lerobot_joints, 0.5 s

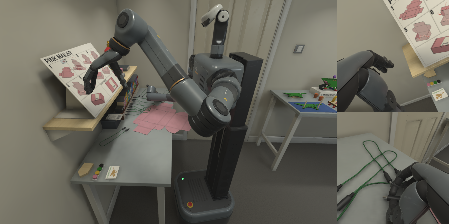R joints 1 16 27 75 -28 -91 145, 311 -656 3, 18 -43 -88, -95 -30 -5, 0, tips 16 33 108, 25 55 109, 6 44 68, -13 42 61. L joints 62 72 -22 117 74 -101 50, 556 240 523, 0 0 -100, -100 0 0, 96, tips 17 13 122, 29 -106 123, 6 -107 125, -18 -107 121. Torso joints 735. Base. Camera 428 817 743, -13 -85 -51, -99 15 0
{"right_j1.pos": 1.0, "right_j2.pos": 15.5, "right_j3.pos": 27.2, "right_j4.pos": 74.6, "right_j5.pos": -28.3, "right_j6.pos": -91.0, "right_j7.pos": 145.3, "right_grip.pos": 0, "right_thumb_x.pos": 16.5, "right_thumb_y.pos": 33.0, "right_thumb_z.pos": 107.8, "right_index_x.pos": 24.6, "right_index_y.pos": 54.8, "right_index_z.pos": 109.3, "right_middle_x.pos": 5.6, "right_middle_y.pos": 44.2, "right_middle_z.pos": 67.5, "right_ring_x.pos": -13.4, "right_ring_y.pos": 41.6, "right_ring_z.pos": 60.6, "left_j1.pos": 62.1, "left_j2.pos": 71.6, "left_j3.pos": -21.6, "left_j4.pos": 116.9, "left_j5.pos": 74.1, "left_j6.pos": -101.0, "left_j7.pos": 49.8, "left_grip.pos": 100, "left_thumb_x.pos": 16.9, "left_thumb_y.pos": 12.6, "left_thumb_z.pos": 122.0, "left_index_x.pos": 29.1, "left_index_y.pos": -106.0, "left_index_z.pos": 123.5, "left_middle_x.pos": 5.6, "left_middle_y.pos": -106.9, "left_middle_z.pos": 124.6, "left_ring_x.pos": -18.0, "left_ring_y.pos": -107.0, "left_ring_z.pos": 121.0, "t1.pos": 734.9, "forward.pos": 0.0, "left.pos": 0.0, "turn_left.pos": 0.0}

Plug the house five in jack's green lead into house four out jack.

{"right_j1.pos": 1.1, "right_j2.pos": 15.6, "right_j3.pos": 27.1, "right_j4.pos": 73.8, "right_j5.pos": -28.3, "right_j6.pos": -90.4, "right_j7.pos": 145.7, "right_grip.pos": 0, "right_thumb_x.pos": 17.6, "right_thumb_y.pos": 34.0, "right_thumb_z.pos": 106.7, "right_index_x.pos": 24.6, "right_index_y.pos": 52.8, "right_index_z.pos": 108.3, "right_middle_x.pos": 5.6, "right_middle_y.pos": 44.2, "right_middle_z.pos": 67.2, "right_ring_x.pos": -13.4, "right_ring_y.pos": 41.6, "right_ring_z.pos": 60.7, "left_j1.pos": 62.1, "left_j2.pos": 71.6, "left_j3.pos": -21.7, "left_j4.pos": 116.9, "left_j5.pos": 74.1, "left_j6.pos": -101.0, "left_j7.pos": 49.8, "left_grip.pos": 100, "left_thumb_x.pos": 16.8, "left_thumb_y.pos": 12.6, "left_thumb_z.pos": 122.0, "left_index_x.pos": 29.1, "left_index_y.pos": -106.0, "left_index_z.pos": 123.5, "left_middle_x.pos": 5.6, "left_middle_y.pos": -106.9, "left_middle_z.pos": 124.6, "left_ring_x.pos": -18.0, "left_ring_y.pos": -107.0, "left_ring_z.pos": 121.0, "t1.pos": 734.9, "forward.pos": 0.0, "left.pos": 0.0, "turn_left.pos": 0.0}
